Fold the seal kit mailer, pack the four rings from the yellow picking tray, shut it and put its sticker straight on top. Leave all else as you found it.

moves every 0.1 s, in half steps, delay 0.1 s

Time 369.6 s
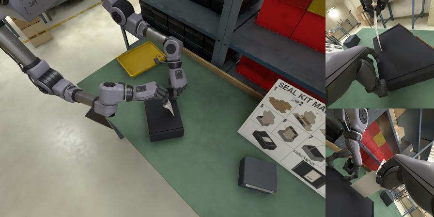C559 R488661361561579493577442525000t515548622i521558624m505557624r489554622l470555609e366648381 L498689389487599497470499595032t515486610i524421611m505456574r489460566l473463560e442626466

hold
Lt496498502
hold
Rt503517492i499487494
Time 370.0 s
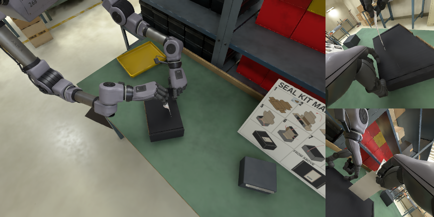C559 R488661361561579493577442525000t515548622i521558624m505557624r489554622l470555609e366648381 L498689389487599497470499595032t515486610i524421611m505456574r489460566l473463560e442626466

hold
hold
hold
R502502500
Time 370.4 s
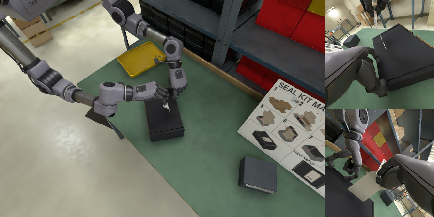C559 R488661361561579493577442525000t515548622i521558624m505557624r489554622l470555609e366648381 L498689389487599497470499595032t515486610i524421611m505456574r489460566l473463560e442626466

R504502501
R507500504 Lt497498502
R511500504500502500500 Li500500499
R516500503
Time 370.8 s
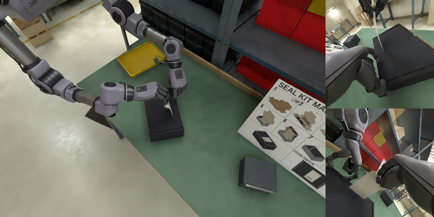C559 R489661362561579493577442525000t515548622i521558624m505557624r489554622l470555609e367647382 L498689389487599497470499595032t515486610i524421611m505456574r489460566l473463560e442626466

R518500504 Li500501500
R516498503500502500500
R514500503
R510502502
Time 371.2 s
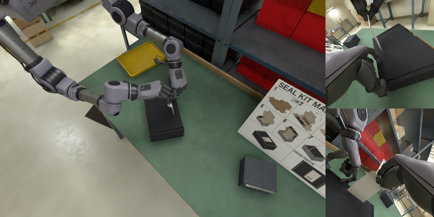C559 R493660362561579492578442524000t515548622i521558624m505557624r489554622l470555609e371646382 L498690389487599497470499595031t515486610i524422611m505456574r489460566l473463560e442626466

R506500501
hold
hold
R498504502 Lt498498502
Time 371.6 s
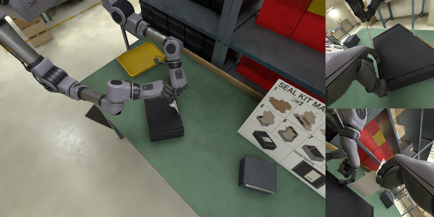C559 R494660362561579492578442524000t515548622i521558624m505557624r489554622l470555609e372646382 L498690389487599497470499595031t515486610i524422611m505456574r489460566l473463560e442626466

R498506502
R498508500
R498508500
hold
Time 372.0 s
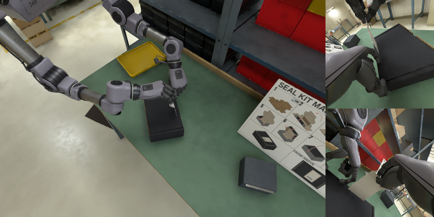C559 R494662362561579492578442524000t515548622i521558624m505557624r489554622l470555609e372646383 L498690389487599497470499595031t516486610i524422611m505456574r489460566l473463560e442626466

R500504502
R500504500
R498504500 Lt497498501
hold
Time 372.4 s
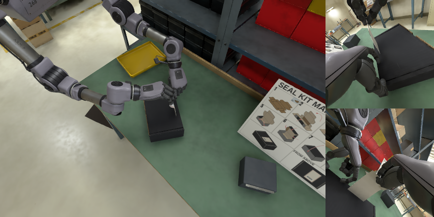C559 R494662362561579492578442524000t515548622i521558624m505557624r489554622l470555609e372646383 L498690389487599497470499595031t516485610i524422611m505456574r489460566l473463560e442626466

R498504502
R498504500
R498504500 Li500499500
hold
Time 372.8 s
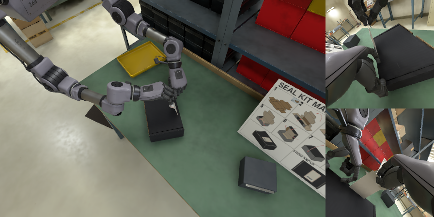C559 R494663362561579492578442524000t515548622i521558624m505557624r489554622l470555609e371646383 L498690389487599497470499595031t516486609i524422611m505456574r489460566l473463560e442626466

hold
hold
R496502501
R494500501
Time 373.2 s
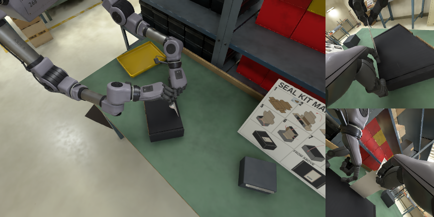C559 R494663362561579492578442524000t515548622i521558624m505557624r489554622l470555609e371646383 L498690389487599497470499595031t516485609i524422611m505456574r489460566l473463560e442626466

R490500498
R488500497
R488500499
R490500500
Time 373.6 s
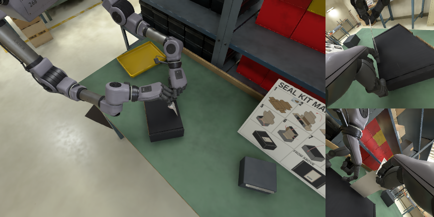C559 R492663362561579492578442524000t515548622i521558624m505557624r489554622l470555609e369647383 L498690389487599497470499596031t516485609i524422611m505456574r489460566l473463560e442626466

Li500500501
hold
hold
R484508499 Li500499501
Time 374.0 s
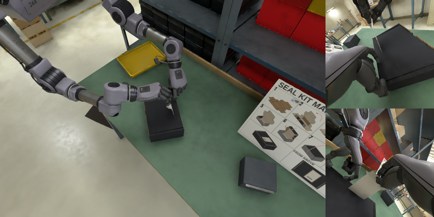C559 R491663362561579492578442524000t515548622i521558624m505557624r489554622l470555609e369647383 L498690389487599497470499596031t516486609i524422611m505456574r489460566l473463560e442626466

R470514498
R464520496
R466520495
R468522495
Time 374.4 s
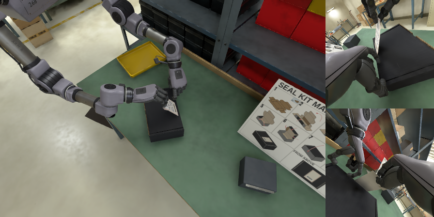C559 R486665361561579492578442524000t515548622i521558624m505557624r489554622l470555609e364648383 L498690389487599496470500596031t516486609i524422611m505456574r489460566l473463560e442626466

R470524496
R472528496
R474528497
R476532497
